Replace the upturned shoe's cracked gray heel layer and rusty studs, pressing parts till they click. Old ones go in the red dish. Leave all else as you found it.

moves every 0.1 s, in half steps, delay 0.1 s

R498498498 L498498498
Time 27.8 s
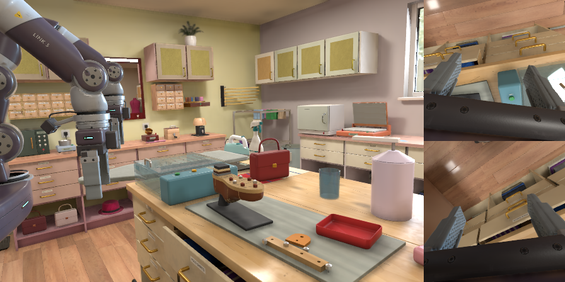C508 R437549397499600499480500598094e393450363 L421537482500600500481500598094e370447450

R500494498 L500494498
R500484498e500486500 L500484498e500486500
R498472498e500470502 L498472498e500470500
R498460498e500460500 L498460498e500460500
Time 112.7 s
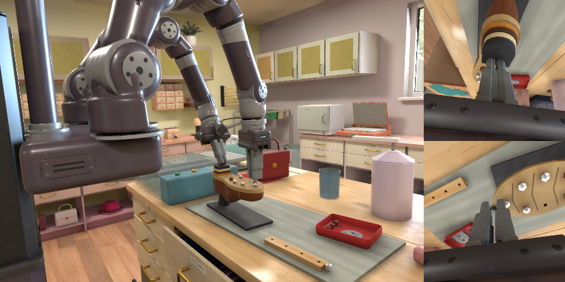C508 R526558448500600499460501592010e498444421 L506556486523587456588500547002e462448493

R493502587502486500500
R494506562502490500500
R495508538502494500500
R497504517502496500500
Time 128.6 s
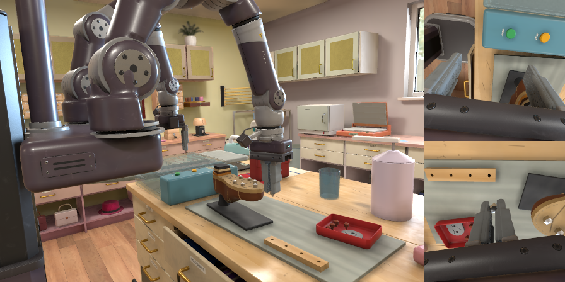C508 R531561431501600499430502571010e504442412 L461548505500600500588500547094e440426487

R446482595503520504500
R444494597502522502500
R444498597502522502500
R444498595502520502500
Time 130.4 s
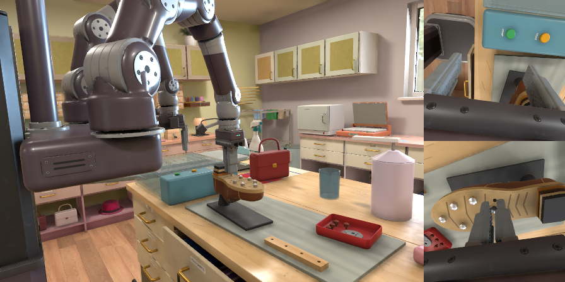C508 R511560468500600500452500588010e490446431 L461548506501600500588500547094e440426488

R498510498
R498520500
R500520500
R500516498
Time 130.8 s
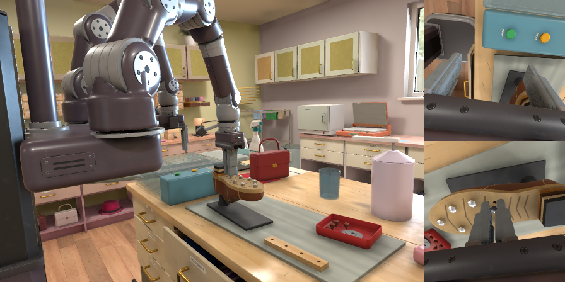C508 R511563468500600499452501588010e491449433 L461548506501600500588500547094e440426488

hold
R500502498
hold
hold
R500506498
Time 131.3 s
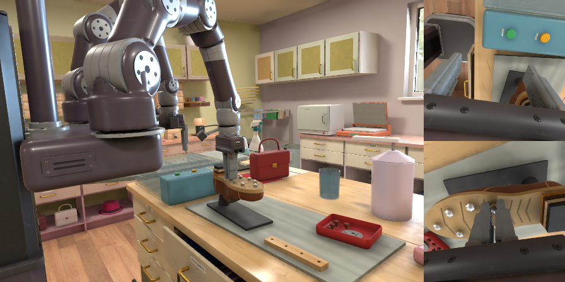C508 R511565468500600500452501588010e491450433 L461548506501600500588500547094e440426488

R500516498
R500524498 L500498498
R500532498 L500498500500500502500
R500532498 L502500502
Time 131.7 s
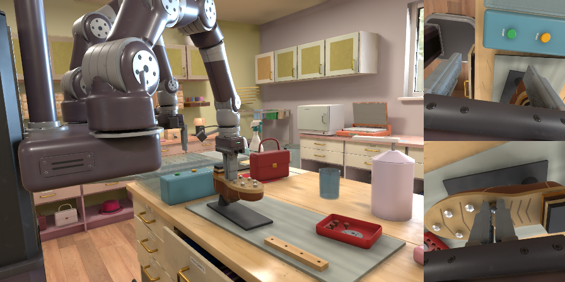C508 R511565468501600500452500588010e491451434 L461547505501600500588499547094e441426488

hold
hold
hold
R500516498
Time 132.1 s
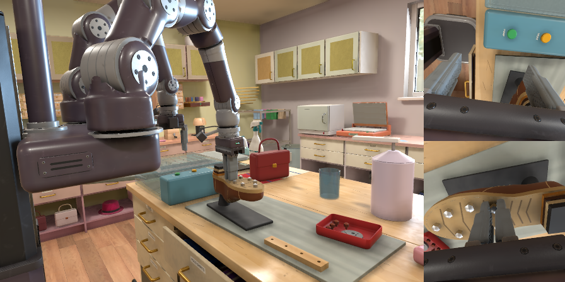C508 R511566468501600500452501588010e491451434 L461547505500600500588500547094e441427488

R500506498500500502513
R500502498
hold
R497496496500500500500
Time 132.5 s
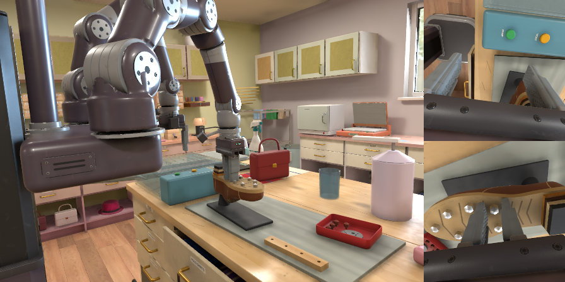C508 R511566468500600500452500588023e491451433 L461548506500600500588500547094e441427487

R495494495
R497486496
R500478498
R502472498
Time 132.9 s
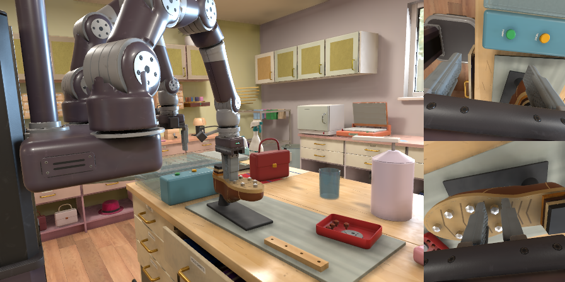C508 R510564468500600500452500588023e491449433 L461548506500600500588500547094e441426487

R501468494500500500540
R503452483500500500540
R507436474500500500540
R507430466498500500524
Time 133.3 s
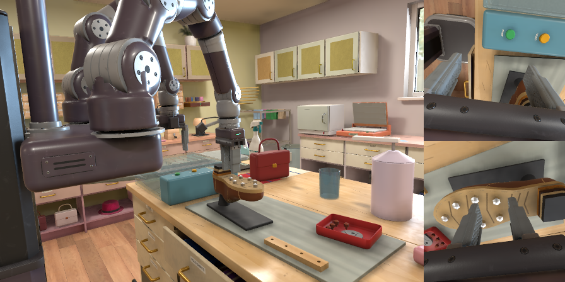C508 R511555466500600500452500588063e489441427 L461548506500600500588500547094e441426487

R509434463
R509450472
R505468483
R502484491
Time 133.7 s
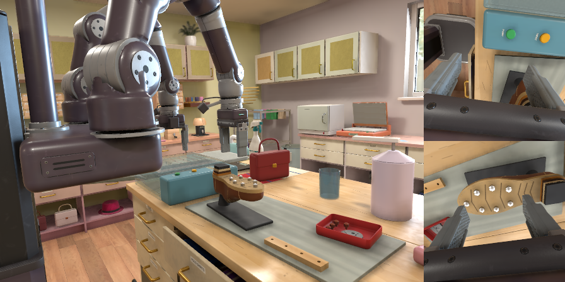C508 R513543460500600500452500588080e487433420 L461548506500600500588500547094e441426487

hold
hold
hold
hold
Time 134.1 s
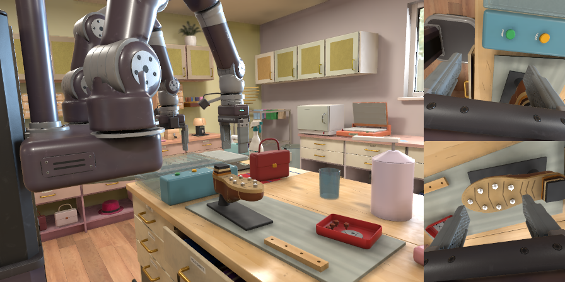C508 R513542459500600499452501588080e487433420 L461548506500600500588500547094e441426487

hold
hold
hold
hold
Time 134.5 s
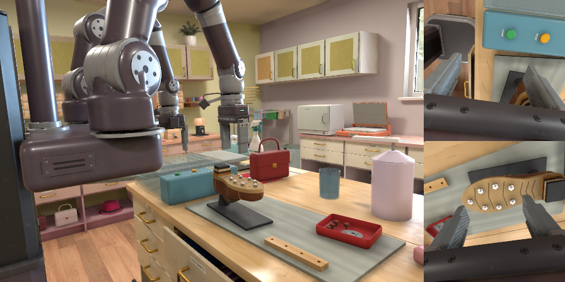C508 R513542459500600499452501588080e487433420 L461548506500600500588500547094e441426487

hold
hold
hold
hold
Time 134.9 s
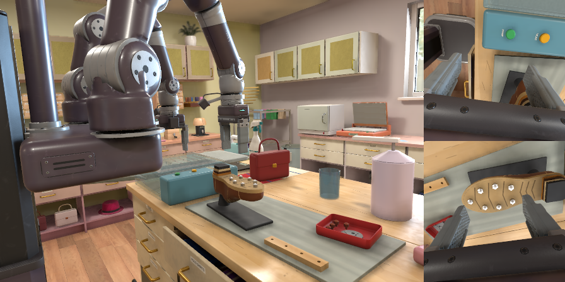C508 R513542459500600499452501588080e487433420 L461548506500600500588500547094e441426487

done
